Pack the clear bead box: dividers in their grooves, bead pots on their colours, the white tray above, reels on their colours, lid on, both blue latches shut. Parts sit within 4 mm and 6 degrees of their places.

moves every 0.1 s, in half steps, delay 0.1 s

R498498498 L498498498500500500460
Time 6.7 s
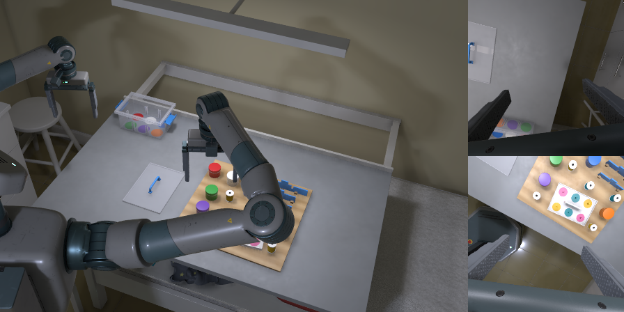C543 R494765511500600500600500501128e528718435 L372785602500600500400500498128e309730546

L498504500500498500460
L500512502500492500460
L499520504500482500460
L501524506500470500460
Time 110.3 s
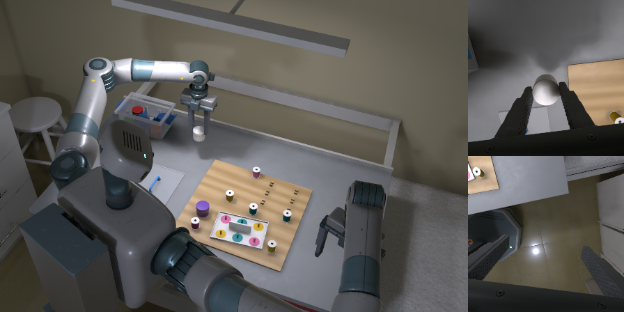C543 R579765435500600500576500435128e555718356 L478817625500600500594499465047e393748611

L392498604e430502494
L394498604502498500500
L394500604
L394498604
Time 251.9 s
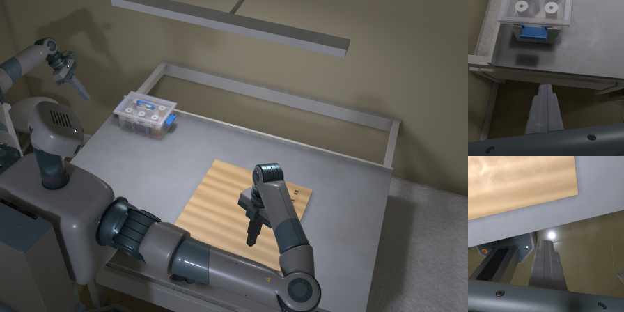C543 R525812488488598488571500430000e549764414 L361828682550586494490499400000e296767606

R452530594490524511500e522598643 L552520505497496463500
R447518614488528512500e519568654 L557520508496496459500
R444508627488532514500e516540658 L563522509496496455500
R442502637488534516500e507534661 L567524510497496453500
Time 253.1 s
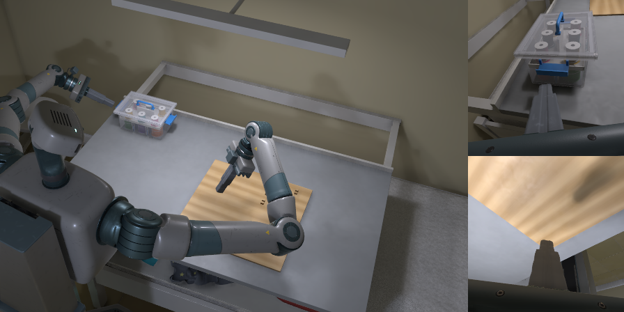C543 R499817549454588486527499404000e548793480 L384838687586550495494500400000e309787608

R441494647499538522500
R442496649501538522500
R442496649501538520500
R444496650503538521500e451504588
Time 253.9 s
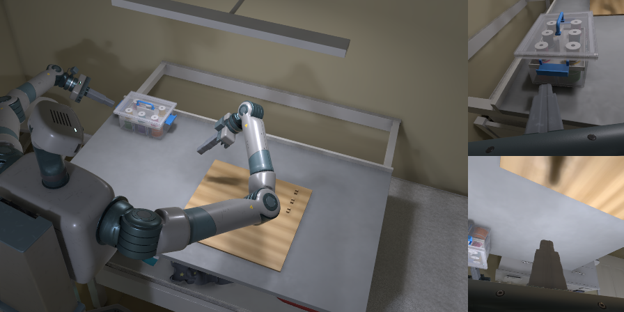C543 R480816597434574507488499401000e533796511 L385838687586550495494500400000e309787608

R448494652509538521500
R450494652509538521500
R452494653511538520500
R452494653511538520500
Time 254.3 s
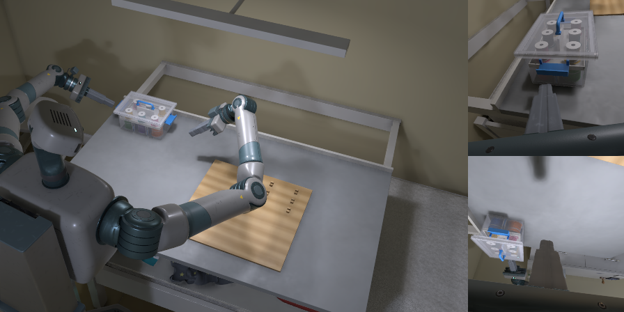C543 R471815621428566522469499405000e523796523 L384838687586550495494500400000e309788608

R454498651512538518500
R455508647512536518500
R461532632512534516500
R470568609512530514500
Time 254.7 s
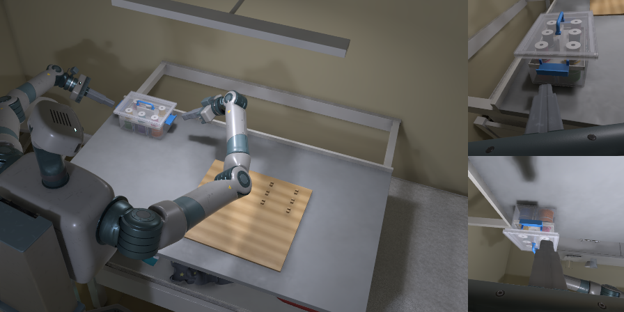C543 R463815645428557539452499412000e511796534 L384838687586550495494500400000e309788608

R481596580511524510500
R491610551509518507500
R498602526505514505500
R503580510
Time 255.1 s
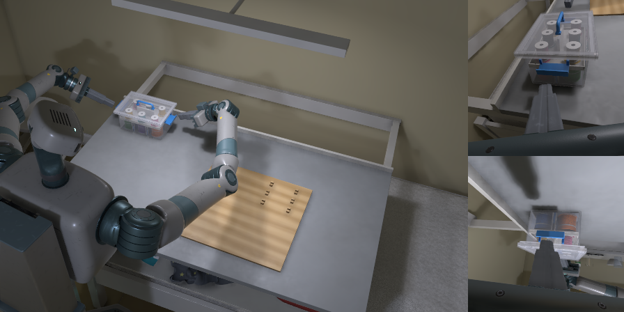C543 R459829658430551550442500418000e501800539 L385838687586550495494500400000e309788608

R502550502
R502526498
hold
hold
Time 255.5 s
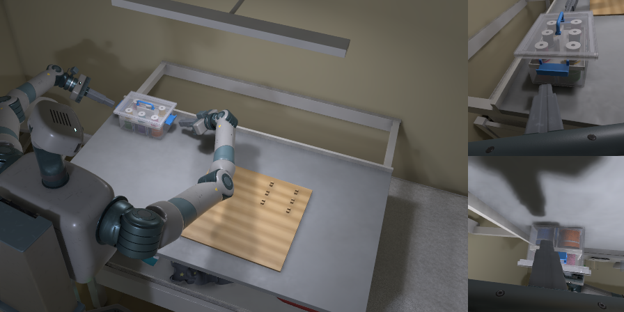C543 R459838659431550552440499420000e497805539 L384838687586550495494500400000e309787608

hold
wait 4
R501494494 L501494494
R501494492
hold
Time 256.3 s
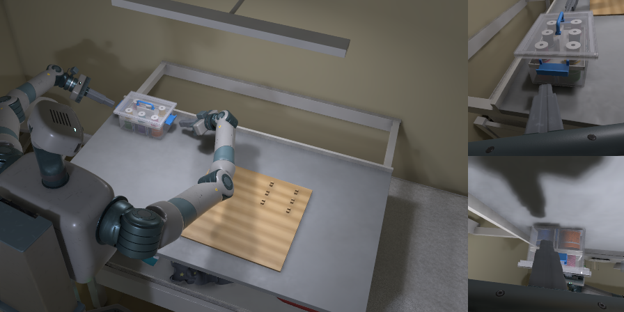C543 R459838659431550552440500420000e497805539 L385838687586550495494500400000e309788608

L501496494
hold
hold
hold
R477510505 L522512489
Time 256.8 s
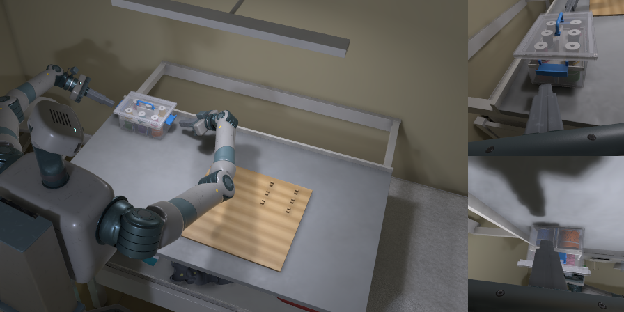C543 R459838659431550552440500420000e498805538 L385838686586550495494500400000e308787607

R458522512 L541524482
R447528517 L552530477
R453522516 L546524478
R471506508 L531506484
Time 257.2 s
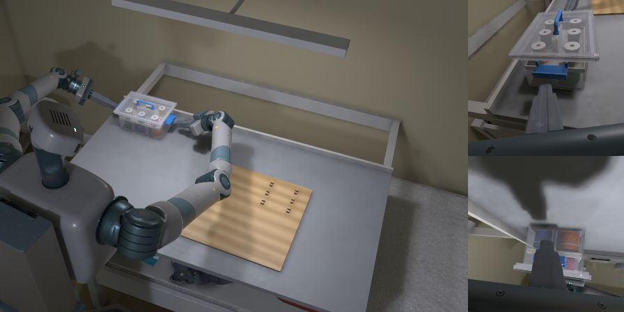C543 R454840661431550552440499420000e494806540 L389841685586550495494500400000e309789607

R488490500 L514488490
R503476494 L501476496
R509470491 L492470499
R511466492 L490466501
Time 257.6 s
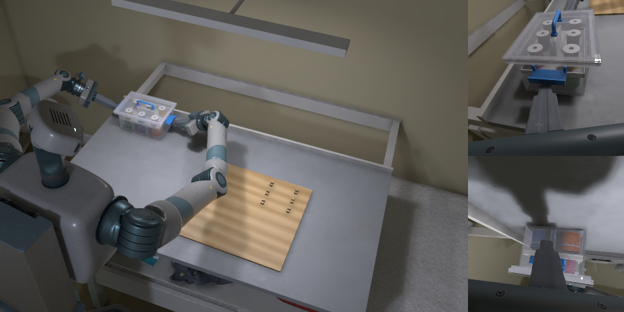C543 R451841662431550552440500420000e492805541 L392841683586550495494500400000e308790607

R509464493 L490462501500500498500
R507464493 L492464499
R507466495 L496468497
R501470496 L501472496
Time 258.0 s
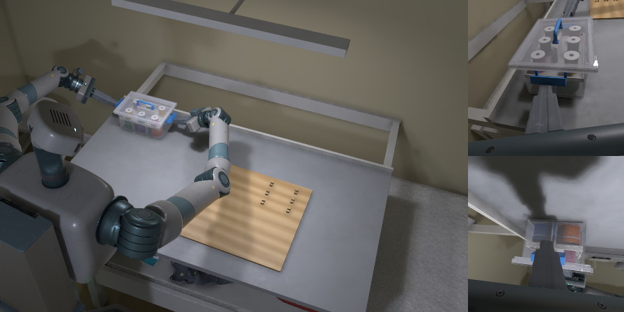C543 R453836661431550552440500420000e495804540 L391836684587550495494500400000e306788607

R496474499 L507474495
R490480501 L511478493
R488484500 L513482492
R486486500 L513486492
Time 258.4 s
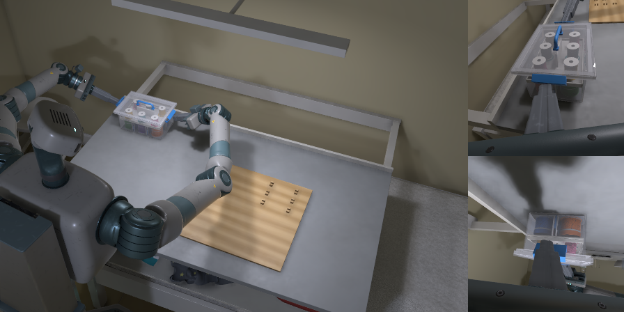C543 R452832662431550552439500420000e496803541 L391832684587550495494500400000e305786607

R484486502 L515486492
R479486503 L520486489
R475488505 L526488488
R473494506 L528494486
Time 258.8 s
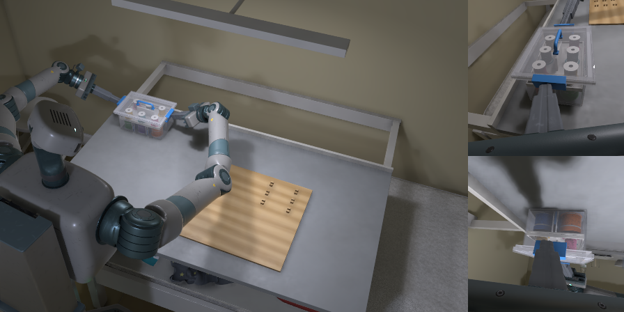C543 R451830662431550552439500420000e495802541 L393831683587550495494500400000e305785607

R471494506 L533494484
R471494504502498500500
R471494502
hold
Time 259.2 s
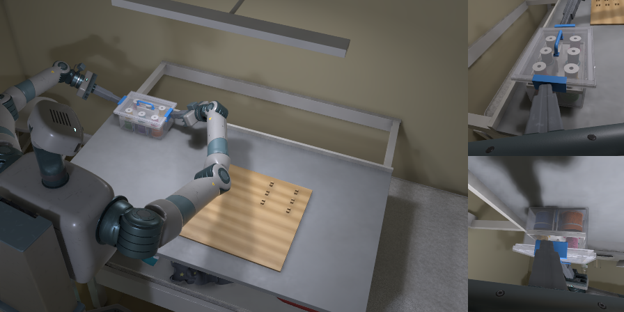C543 R450830663432551553439500421000e495802542 L393830683586551496496500400000e304785606

hold
hold
hold
hold
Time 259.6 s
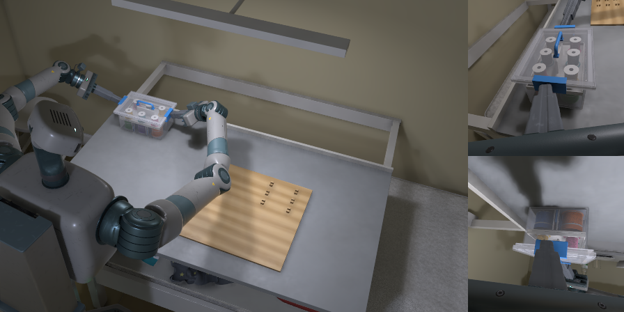C543 R450830663432551553439500421000e495801542 L394830683586551496496500400000e304785606

hold
hold
hold
hold
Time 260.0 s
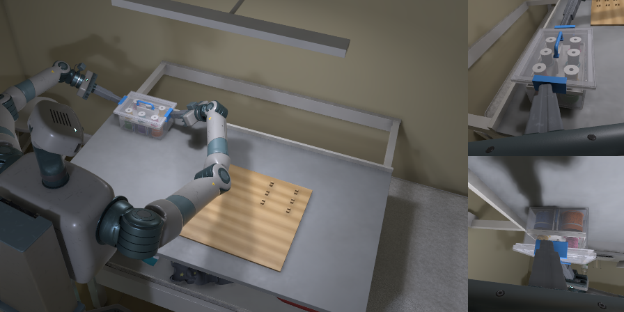C543 R450830663432551553439500421000e495801542 L394830683586550496496500400000e304785606

hold
hold
hold
hold
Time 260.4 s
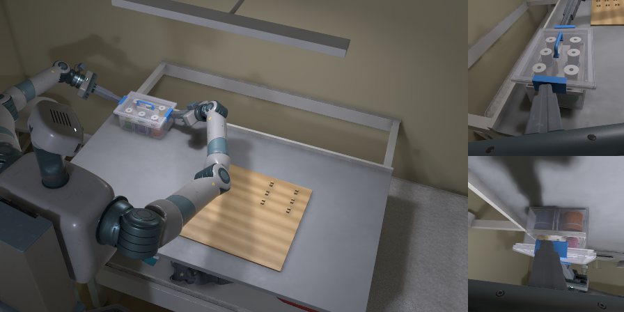C543 R450830663432551553439500421000e495801542 L394830683586550496496500400000e304785606

hold
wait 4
R486494496 L514496490
R502490488e492502503 L497492495
R528480474 L467480501
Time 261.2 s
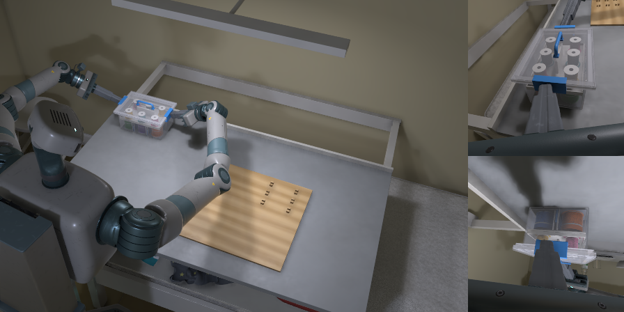C543 R450830663432551553439500421000e495801542 L394830683586550496496500400000e304785606

R555468457502498502540 L437466505500502500540
R573444438502500502540 L409444499500500500540
R571432425500500502540 L404428490500500500540
R556434431500500500532 L417432486500500500540
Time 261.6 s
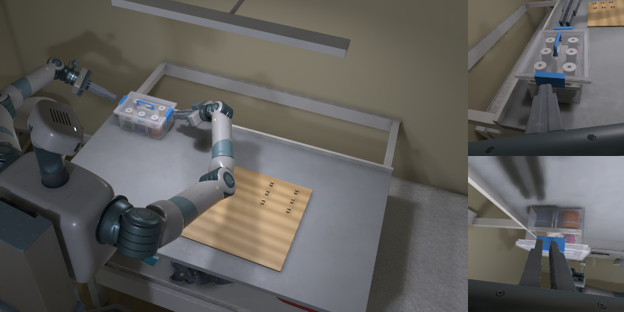C543 R456826658431550552440500420028e500803538 L386826684587550495494500400000e301783606

R540448447 L439446487500500500540
R523468469 L465470491500500500540
L485484494500500500535
hold
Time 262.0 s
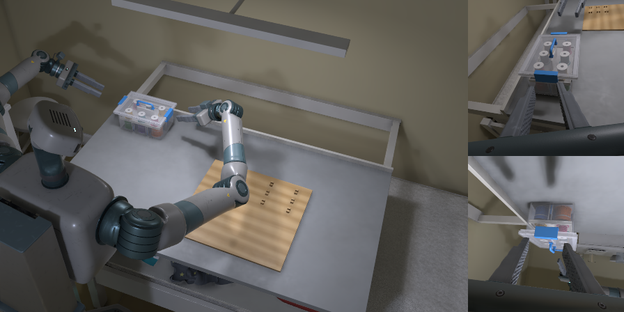C543 R464817649431550553439500421060e510803531 L375817682587550495495500400040e293779603

hold
L501496496
hold
hold
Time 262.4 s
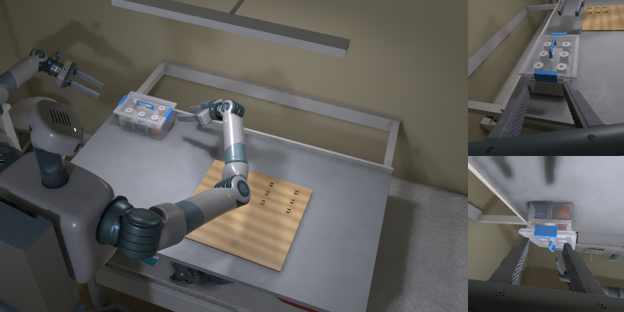C543 R464816649431550552440500420060e511803530 L375816682587550495495500400060e293778603

hold
hold
hold
hold
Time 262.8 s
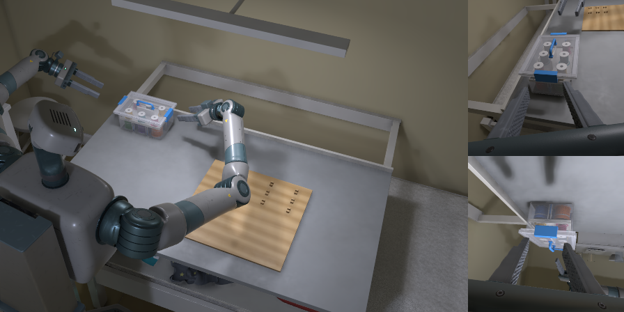C543 R464816649431550552440500420060e511803530 L375817682587550495495500400060e293778603

hold
hold
hold
hold
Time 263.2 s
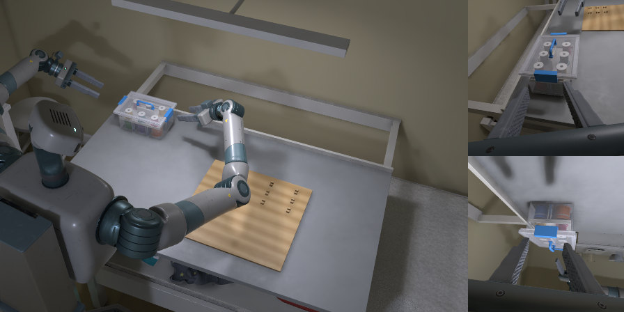C543 R464816649431550552440500420060e511803530 L375817682587550495495500400060e293778603

done
